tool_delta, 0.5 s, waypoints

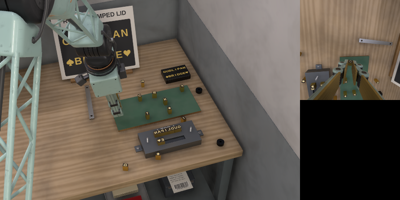R -124 997 974, 10 97 21, -18 -19 96, 15. Base. Camera 1077, -1 70 71, 100 1 0

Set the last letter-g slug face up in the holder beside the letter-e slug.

R472501504502548521485 B500500500
